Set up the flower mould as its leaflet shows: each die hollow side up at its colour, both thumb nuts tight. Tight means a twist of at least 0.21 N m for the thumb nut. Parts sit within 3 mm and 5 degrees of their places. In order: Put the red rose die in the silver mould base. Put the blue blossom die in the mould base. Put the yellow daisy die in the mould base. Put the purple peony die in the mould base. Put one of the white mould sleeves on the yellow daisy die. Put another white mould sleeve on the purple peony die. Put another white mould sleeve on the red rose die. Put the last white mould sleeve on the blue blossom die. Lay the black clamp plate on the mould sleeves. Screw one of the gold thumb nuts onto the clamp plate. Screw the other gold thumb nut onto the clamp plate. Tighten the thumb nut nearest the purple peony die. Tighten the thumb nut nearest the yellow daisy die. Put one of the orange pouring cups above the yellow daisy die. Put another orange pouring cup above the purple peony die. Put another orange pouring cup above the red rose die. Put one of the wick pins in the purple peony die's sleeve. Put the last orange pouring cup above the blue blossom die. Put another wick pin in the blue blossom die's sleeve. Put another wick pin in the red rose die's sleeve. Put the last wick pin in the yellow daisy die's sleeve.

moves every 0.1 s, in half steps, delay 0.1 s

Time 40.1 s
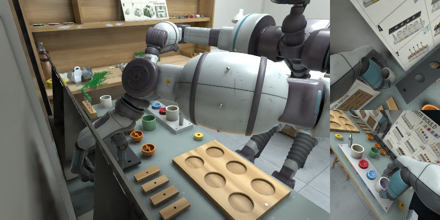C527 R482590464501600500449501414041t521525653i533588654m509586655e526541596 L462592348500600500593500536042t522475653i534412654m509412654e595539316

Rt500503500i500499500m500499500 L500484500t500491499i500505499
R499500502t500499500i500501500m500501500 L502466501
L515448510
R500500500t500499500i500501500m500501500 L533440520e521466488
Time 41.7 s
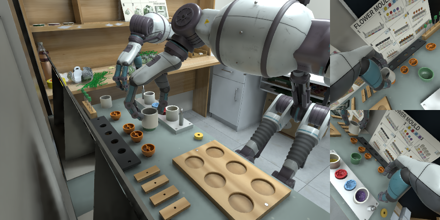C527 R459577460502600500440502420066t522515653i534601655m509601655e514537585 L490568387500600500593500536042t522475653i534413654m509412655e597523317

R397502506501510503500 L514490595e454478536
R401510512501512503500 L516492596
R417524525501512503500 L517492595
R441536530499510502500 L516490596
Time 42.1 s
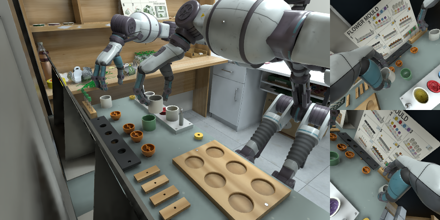C527 R438577462502600500434502425066t522515653i534601655m509601655e509536580 L494566406500600499593500536042t522475653i534413654m509412655e587519325

R470544526499510502500 L516490596e450478549
R492542516500508504500 L515492594
R502526505 L515508589
R503510499499502502500 L514528578
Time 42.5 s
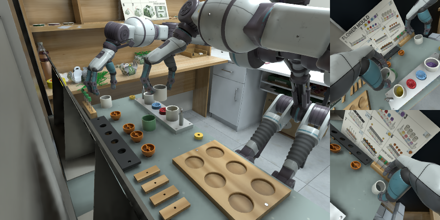C527 R433586466501600500429501429066t522515653i534601655m509601655e510538582 L497565426500600499593500536042t522475653i534413654m509412655e577516336

L511556556
R500502500 L506574534e474534521
L504570520e484534510
L503552512e491522505
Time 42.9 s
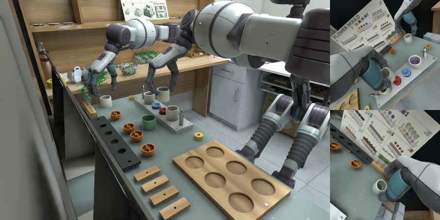C527 R433586466501600500429500430066t522515653i534601655m509601655e510537582 L499577436500600499593500536042t522475653i534413654m509412655e571521341

L501528507e496518500
Le497508501
L500500500
hold
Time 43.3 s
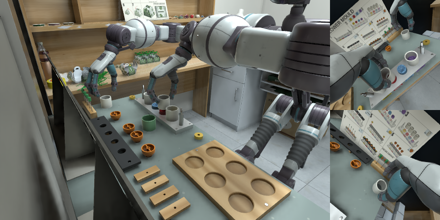C527 R433586466501600500429500430066t522515653i534601655m509601655e510538582 L499582438500600499593500536042t522475653i534413654m509412655e570524341

R500500500t500503500i500498500m500498500
R496512498502500501500t500507500i500495500m500495500 L502504501
R495526497m500494500 L502508501498500499500
R495534496i500495500m500494500 L500514500
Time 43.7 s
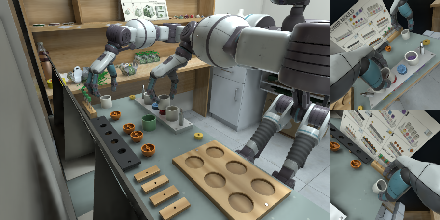C527 R432588466500600501429501430058t522519653i534598655m509598655e510538581 L499582438500600499593500536042t522475653i534413654m509412655e570524341

R496532498t500504500i500495500m500494500 L500516500
R500526500i500495500m500494500 L500518500
R500518500t500504500i500495500m500494500 L502516501
Rt500504500i500495500m500494500 L500518500
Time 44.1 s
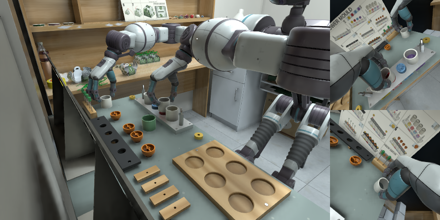C527 R432594466500600501429501430047t522524653i534592655m509590655e510539581 L499586438500600499593500536042t522475653i534413654m509412655e569526341

R500502500t500504500i500495500m500494500 L500518500e500502500
Rt500501500i500499500m500499500 L500512500e500500500
Rt500505499i500499500m500498499
Rt500509498i500497499m500497498
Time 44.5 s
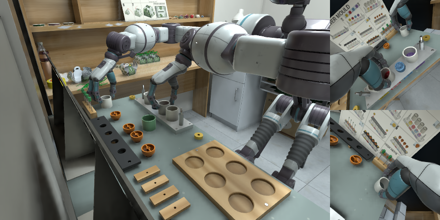C527 R432594466500600501429501430044t522524654i534589655m509587655e510539581 L499588438500600499593500536042t522475653i534413654m509412655e569527342

Rt500510498i499496499m500495498
hold
Rt501510498i499494499m500494498
Lt500493499i499503500m500504499
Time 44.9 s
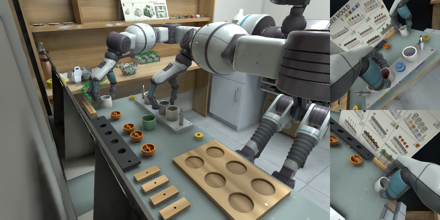C527 R432594466500600501429501430042t522526653i533589655m509587655e510539581 L499588438500600499593500536042t522475653i534413654m509412655e569527342

Rt501510499 Lt500498500i500501500m500501500
L501498498t500501500i500499500m500499500
hold
R500498500 Lt500501500i500499500m500499500
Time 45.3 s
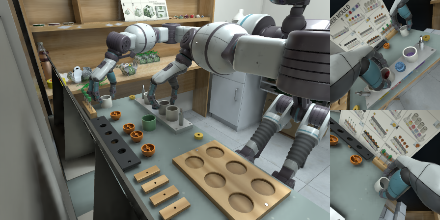C527 R432594466500600501429501430042t522525653i534588655m509587654e510539581 L499588438500600499593500536045t522476653i534412654m509411655e569526341

R500484500 Lt500501500i500499500m500499500
R503466499500498500500 L499498502t500503500i500497500m500497500
R508442497500494500500 L499490502t500506500i500493500m500492500
R518424495500492500500 L496478498t500509500i500490500m500490500
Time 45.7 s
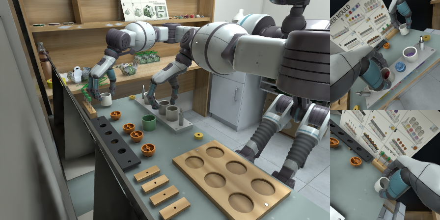C527 R433588465500600501430501428042t522525653i534588655m509587654e510538581 L499587438500600499593500536051t522479653i534408654m510407655e569526342

R539418492500490500500 L485468486504498502500t500510500i500488500m500489500
R562424487500490500500 L466466470508494502500m500492500
R582442482501490498500 L442474450513492500500t500503500i499495500e521506475
R594458476501490498500 L424486437515492501500e522514473
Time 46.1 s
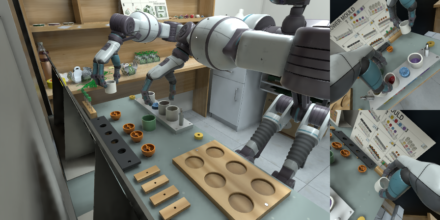C527 R444573463500600500435500424042t522525653i534588655m509587654e512536583 L493581433500600504592498539072t522489653i534396655m510396655e572526339

R601478475499490497500 L413496427515490501500e518524476
R605490475499490497500 L413502427515490501500e514530480
R604498477499490497500 L413504427516490503500e512528484
R605504475499490497500 L415508428516490503500e508530488
